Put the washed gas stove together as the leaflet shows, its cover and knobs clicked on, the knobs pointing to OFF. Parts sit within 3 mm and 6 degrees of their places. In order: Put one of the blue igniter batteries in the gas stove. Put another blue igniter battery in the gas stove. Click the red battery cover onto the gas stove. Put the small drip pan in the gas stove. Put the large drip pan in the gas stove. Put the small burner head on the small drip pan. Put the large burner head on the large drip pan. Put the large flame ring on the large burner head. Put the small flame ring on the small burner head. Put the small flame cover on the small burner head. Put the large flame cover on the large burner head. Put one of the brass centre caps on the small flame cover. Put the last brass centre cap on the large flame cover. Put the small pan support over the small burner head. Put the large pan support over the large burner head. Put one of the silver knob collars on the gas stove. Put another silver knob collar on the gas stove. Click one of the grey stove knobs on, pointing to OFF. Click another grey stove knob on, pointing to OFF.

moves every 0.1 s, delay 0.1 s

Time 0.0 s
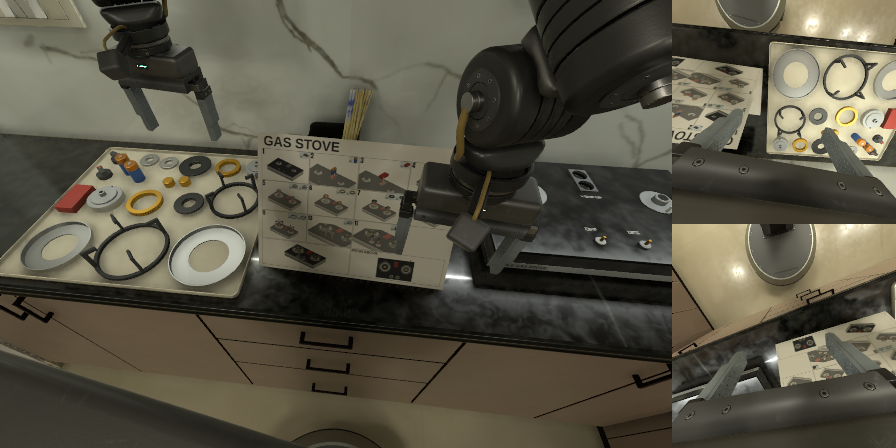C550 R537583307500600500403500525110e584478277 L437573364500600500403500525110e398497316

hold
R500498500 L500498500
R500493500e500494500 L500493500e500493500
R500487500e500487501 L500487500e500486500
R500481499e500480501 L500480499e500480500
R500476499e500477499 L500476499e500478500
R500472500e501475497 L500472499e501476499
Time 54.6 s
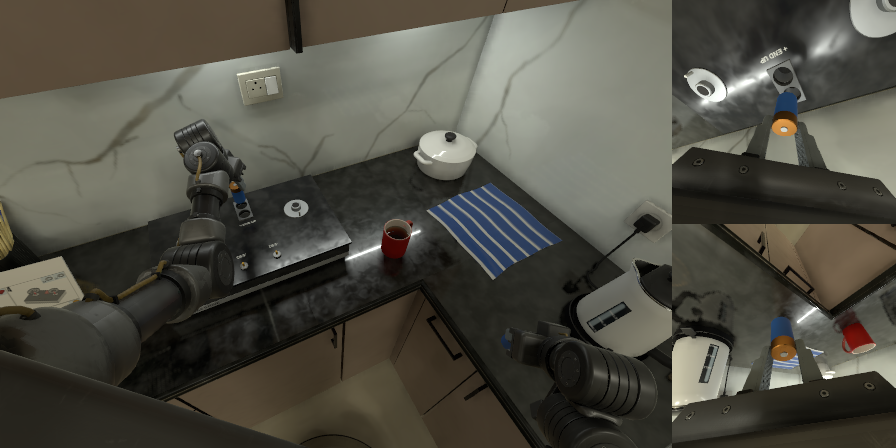C550 R590648305513583554403500524032e573646212 L429650415509594534403501523032e441615321

L497511504
hold
hold
L500500499
L500500499
hold
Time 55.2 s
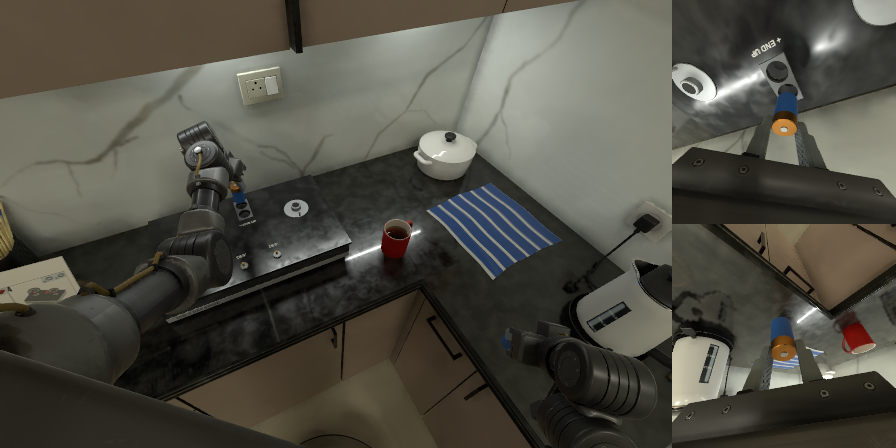C550 R590648305513583554403500524032e573646212 L428654417508594533403500524032e441612324

L500502499
L500507499
L500510499500500499500
L500510499
L500508500
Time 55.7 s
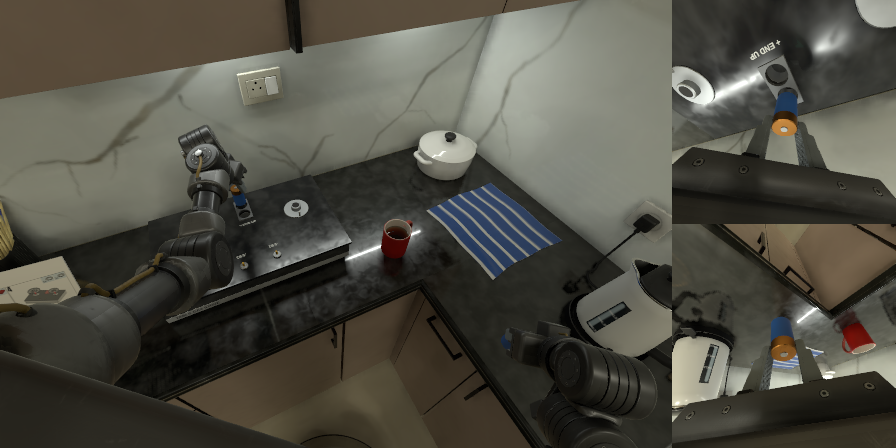C550 R590648305513583554403500524032e573646212 L428656416508594533403500523032e441612324

L500506500
L500503500
L500503499
L500504499
L500504500
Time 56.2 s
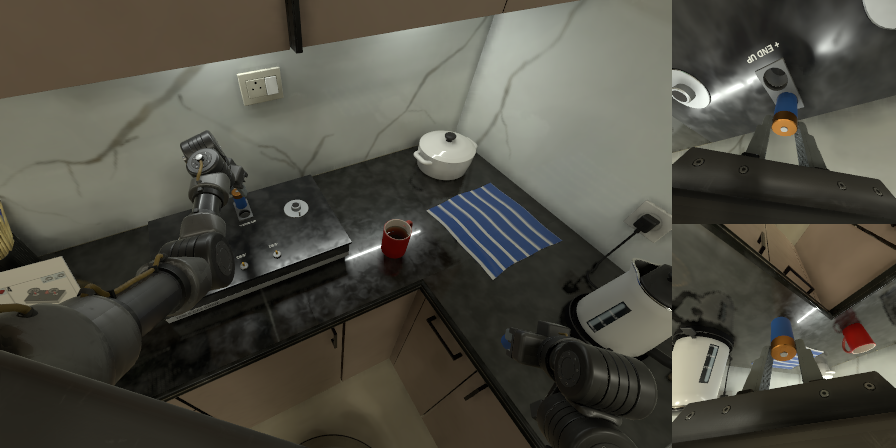C550 R590648305513583554403500524032e573646212 L428660416509594533403501524032e441613323

L500502500
hold
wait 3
L500499499
hold
hold
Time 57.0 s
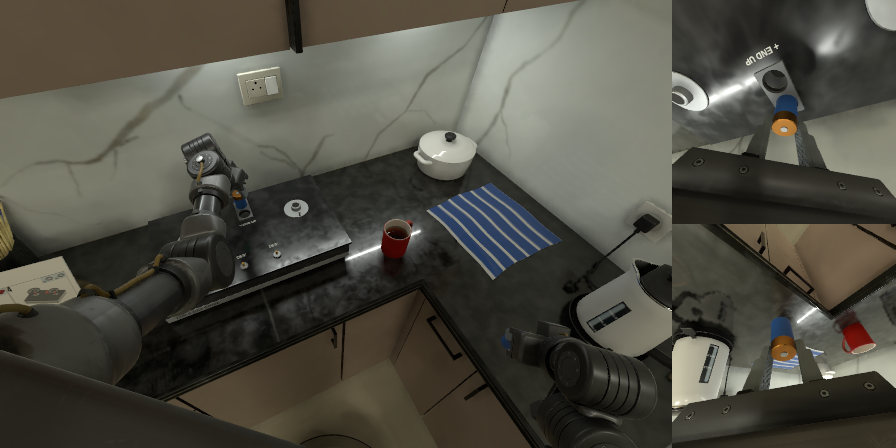C550 R590648305513583554403500524032e573646212 L428661416509594533403501524032e441613323

L500499499
hold
L500500499
L500505499
L500510499
L500514499
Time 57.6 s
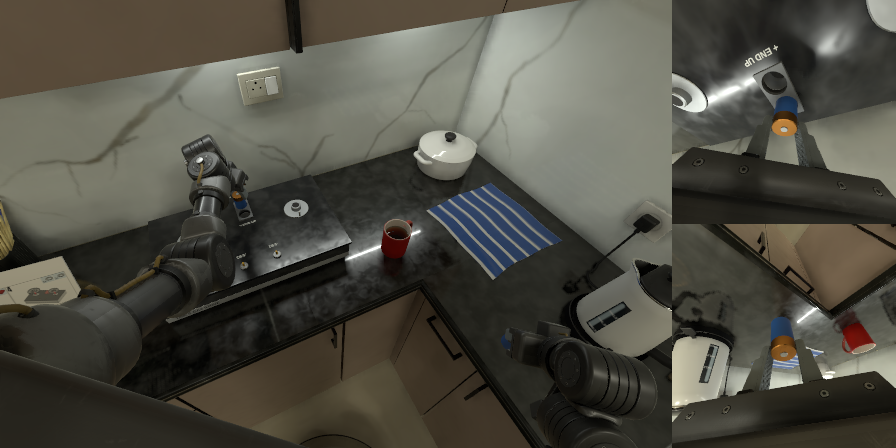C550 R590648305513583554403500524032e573646212 L428662416509594533403501523032e442613323

L500516500500500500500
L501514500
L501511500
L500506499
L499503499500500500512
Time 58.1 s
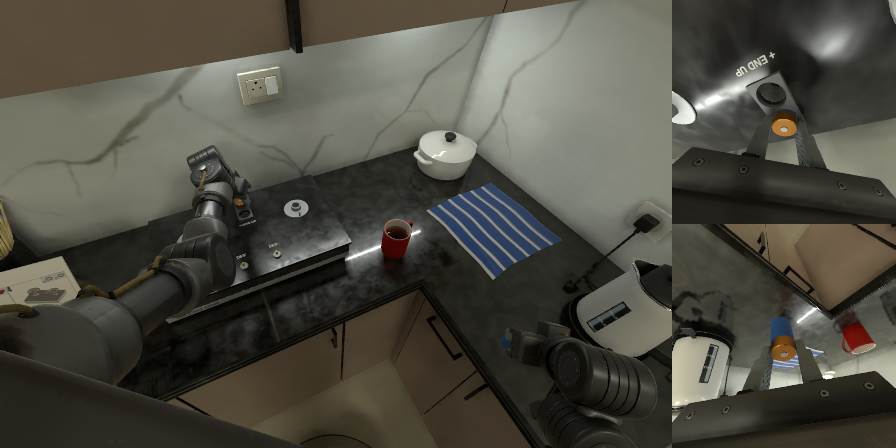C550 R590648305513583554403500524032e573646212 L429669416509594533403501523032e442613323

hold
hold
L500501500
L500499500
L500490500
L501480498501500500500
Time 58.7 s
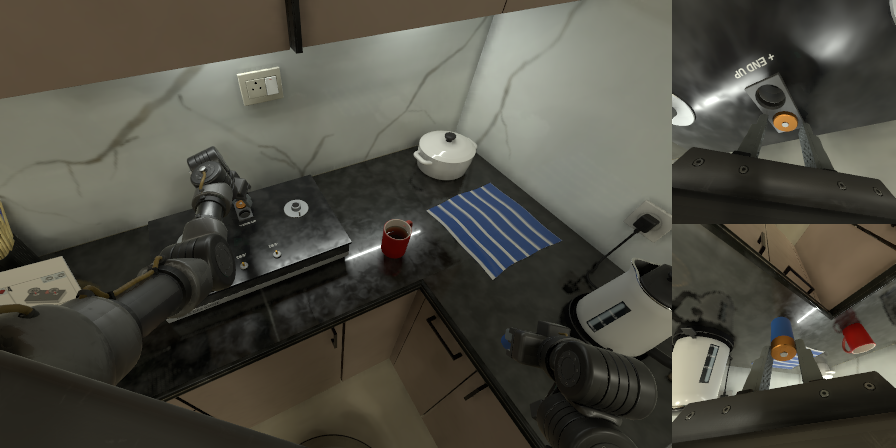C550 R590648305513583554403500524032e573646212 L428670416508594533403500523044e442614323

L506476485502500500500
L512479468503500499500
L518483454504500498500
L521487447505501498500
L522491443505501499500
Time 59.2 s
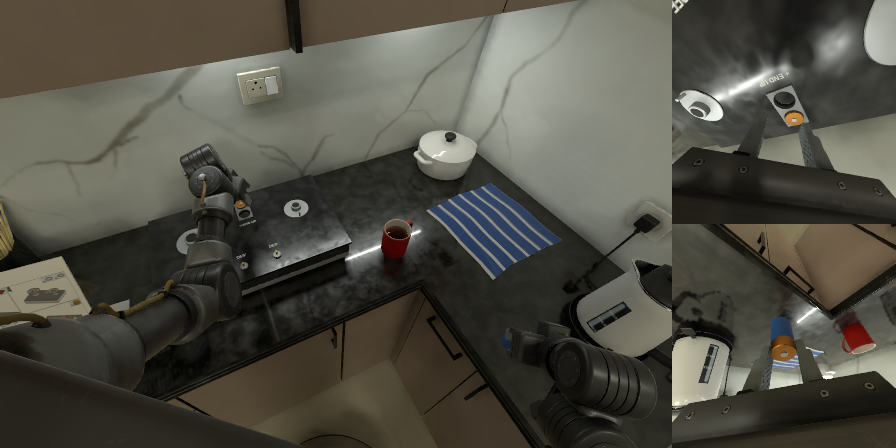C550 R590648305513583554403500524032e573646212 L434659402510592538403501523044e446628306

L522492443504500499500
L522492443504500499500
L522491443504500499500
L522491442505501498500e490520445
L522491443506501498500e486516444
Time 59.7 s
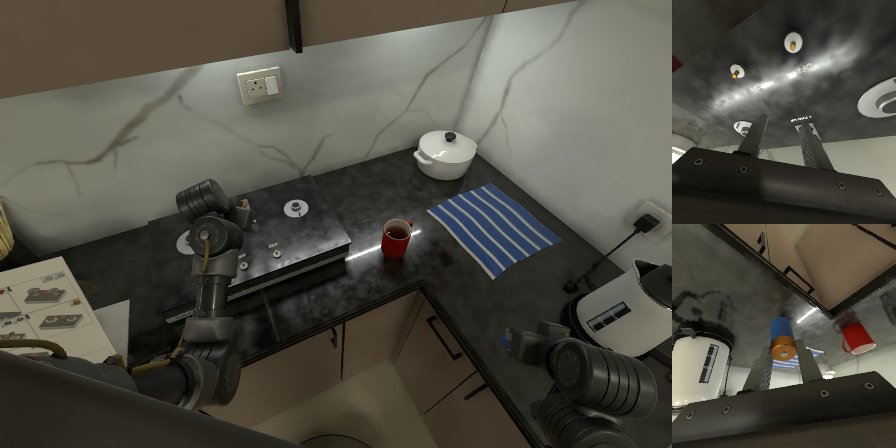C550 R590648305513583554403500524032e573646212 L445654373511588546403500524044e444642278

L522491444506500498500e481513444
L520491446504500499500e474508449
L518493452503500499500e471504458
L515494459e471500466
L512496468501500499500e477499475
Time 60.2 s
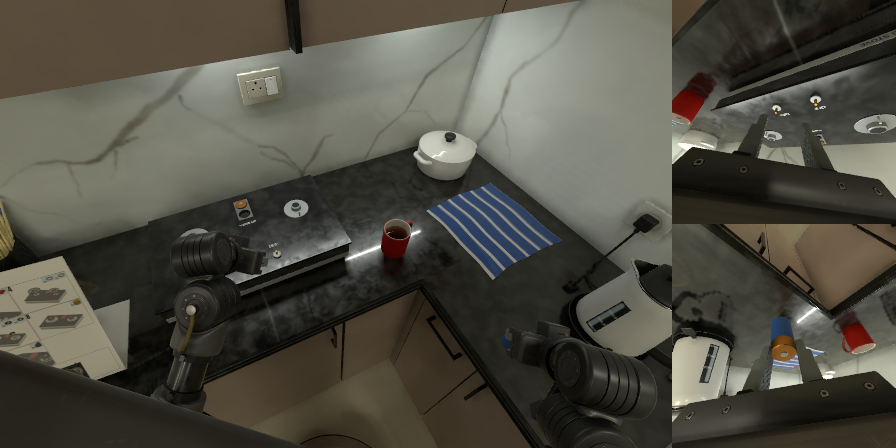C550 R590648305513583554403500524032e573646212 L455649347513584553403500524044e430646254

L510496476501500499500
L507498486
hold
L501500499500501500500
hold
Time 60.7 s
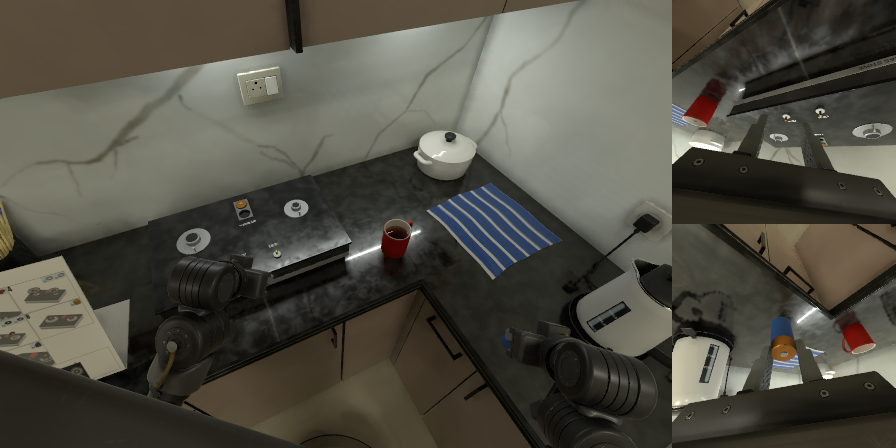C550 R590648305513583554403500524032e573646212 L459648338513583554403500524044e426645249

hold
B500500501
L500500500 B500500505
B500500512
B500500522
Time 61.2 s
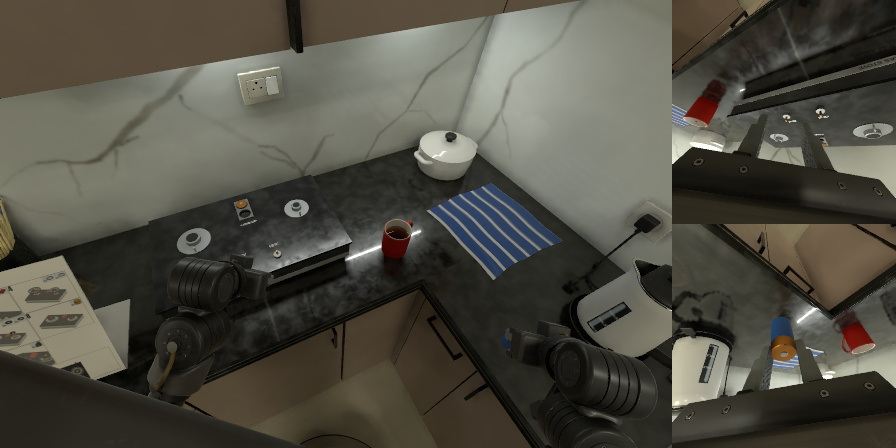C550 R590648305513583554403500524032e572646213 L459648338514583554403500524044e425645249

L499500500 B500500531
B500500540
R499499500 B500500547
L499500499 B500500555
R499500501 B500500562
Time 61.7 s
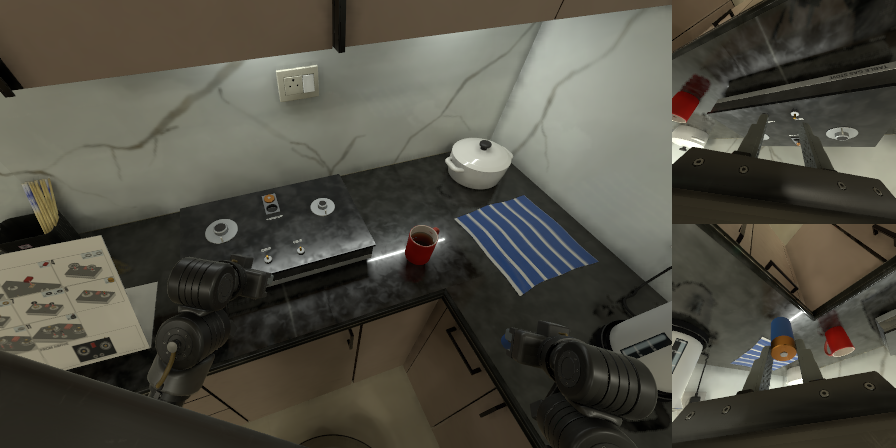C550 R590648305513583554403500524032e573646214 L459648338514583554403500524044e425645247

B500500568
L499500500 B500500573
L499500500500499500500 B500500577
B500500581
B500500583
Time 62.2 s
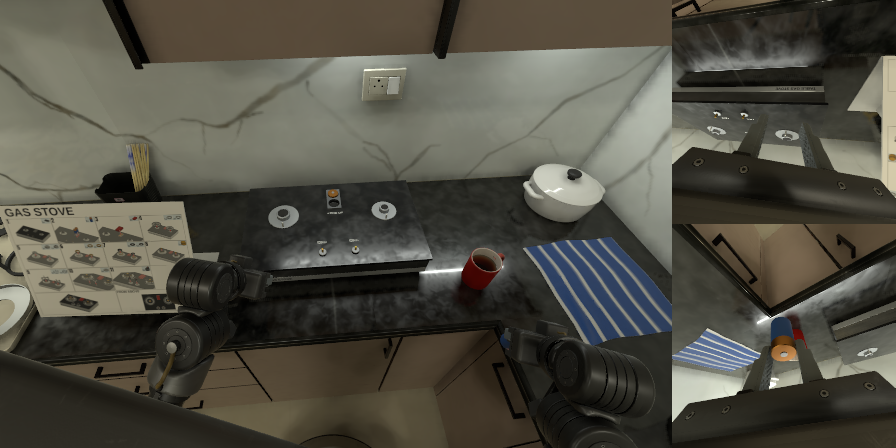C550 R590648305513583554403500524032e573646214 L458648338513583554403500523044e424645247

B500500585
B500500585
B500500586
R499499500 B500500584
B500500581
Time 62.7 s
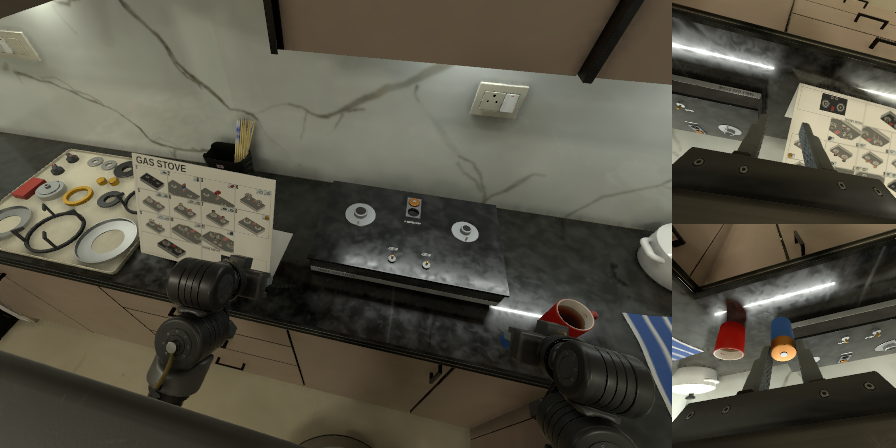C550 R590648305513583554403500524032e573646212 L458648338513583554403500523044e425645249

B500500577
B500500572
R501499499 B500500568
B500500562
B500500555
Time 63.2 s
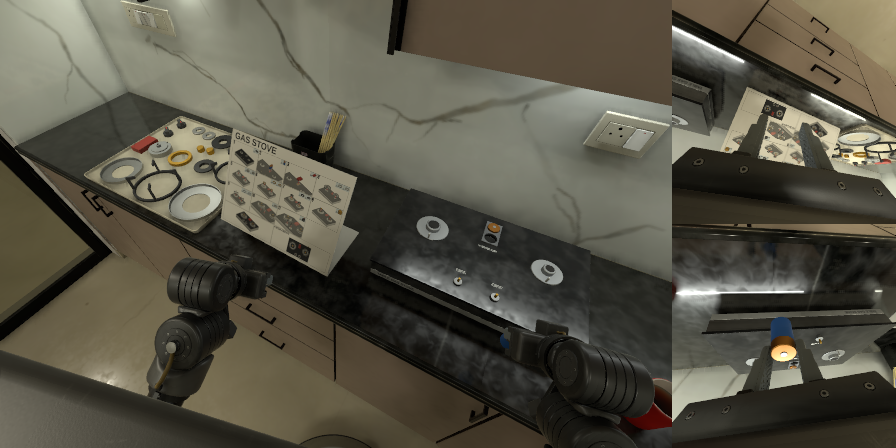C550 R590648305514583554403500524032e573646212 L458648338513583554403500523044e425645249

B500500547
R500500499 B500500540
L501500500 B500500531
R501500499 B500500522
B500500512
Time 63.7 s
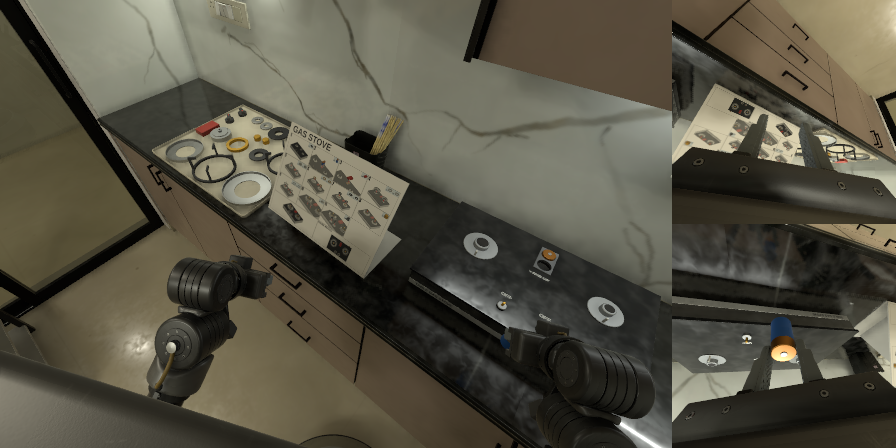C550 R590648305514583554403500524032e573646213 L459648338513583554403500523044e425645249

R501499499 L501500500500501500500
hold
hold
hold
hold
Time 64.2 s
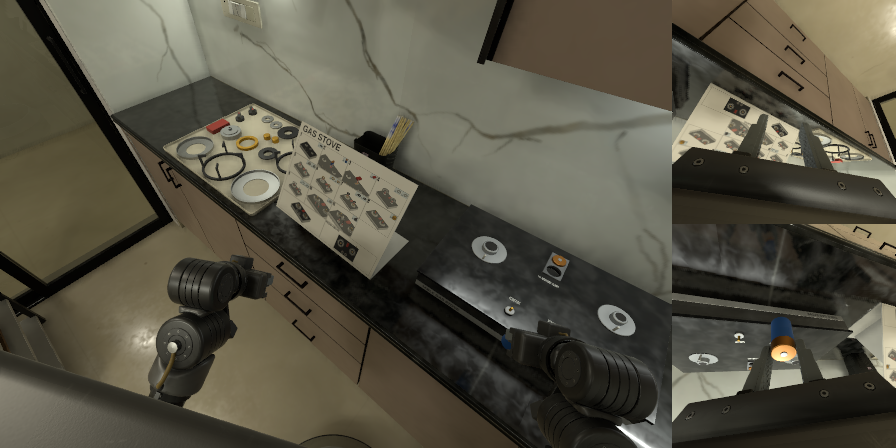C550 R590648305513583554403500524032e572646212 L459648338514583554403500524044e426645249

R509500510
R521500521499501500500
R531500531499502500500
R538500538
R541500541499502500500
